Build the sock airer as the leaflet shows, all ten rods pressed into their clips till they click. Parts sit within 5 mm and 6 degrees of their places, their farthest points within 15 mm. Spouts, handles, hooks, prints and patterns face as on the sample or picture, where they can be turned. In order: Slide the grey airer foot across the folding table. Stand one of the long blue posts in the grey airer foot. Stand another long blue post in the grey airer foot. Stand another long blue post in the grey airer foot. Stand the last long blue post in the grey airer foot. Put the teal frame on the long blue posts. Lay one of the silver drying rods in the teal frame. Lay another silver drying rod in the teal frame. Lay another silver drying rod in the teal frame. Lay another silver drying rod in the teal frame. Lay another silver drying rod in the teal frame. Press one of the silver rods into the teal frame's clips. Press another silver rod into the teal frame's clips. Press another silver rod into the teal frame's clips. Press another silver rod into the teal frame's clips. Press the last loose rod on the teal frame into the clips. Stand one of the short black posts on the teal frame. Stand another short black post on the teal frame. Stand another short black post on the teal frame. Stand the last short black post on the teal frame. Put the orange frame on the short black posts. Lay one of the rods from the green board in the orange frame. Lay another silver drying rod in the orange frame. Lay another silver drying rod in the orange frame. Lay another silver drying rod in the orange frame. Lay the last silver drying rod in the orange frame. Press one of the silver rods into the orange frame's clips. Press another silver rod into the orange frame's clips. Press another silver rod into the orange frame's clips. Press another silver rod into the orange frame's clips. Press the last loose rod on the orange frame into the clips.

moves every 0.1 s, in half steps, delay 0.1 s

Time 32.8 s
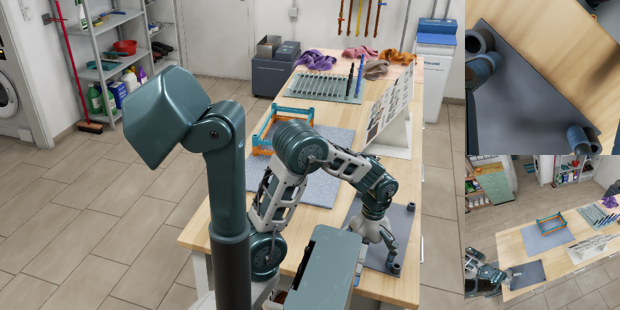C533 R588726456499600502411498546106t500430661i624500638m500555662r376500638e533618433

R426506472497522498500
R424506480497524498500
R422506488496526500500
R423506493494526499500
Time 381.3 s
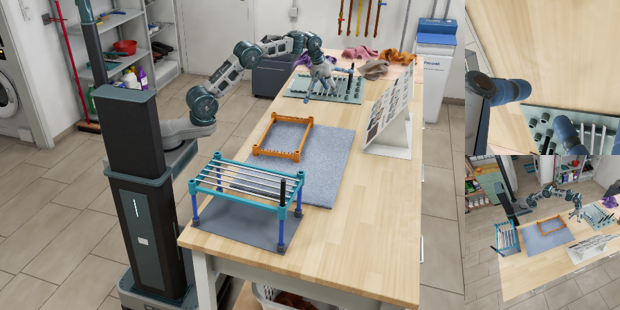C533 R606697685540590515467500594040t500471657i624500638m500530657r376500638e513641650

B556499493
B561499492
B565499493
B567500495
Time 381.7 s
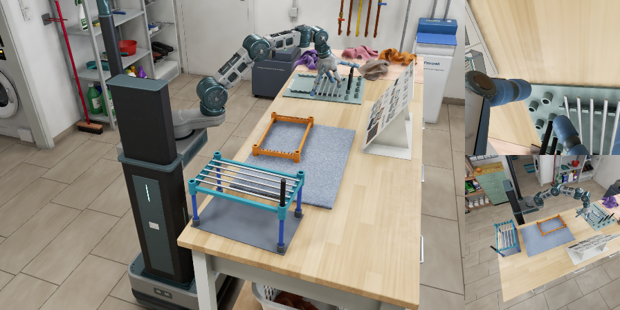C533 R617697706540590514469500595040t500471657i624500638m500530657r376500638e523641672

B566500494
B562500493
B558499493
B552500494
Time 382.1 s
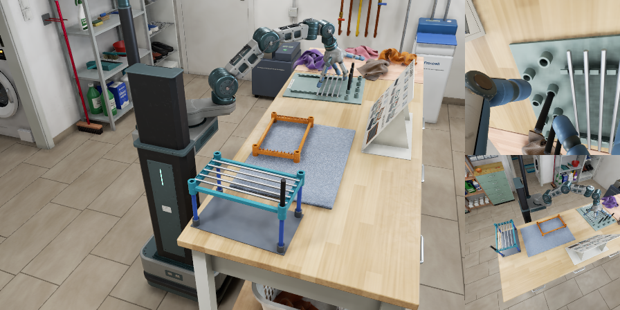C533 R629697728541590513471500596040t500471657i624500638m500530657r376500638e534641696

B544500496
B535500497
B524500497
B513500498
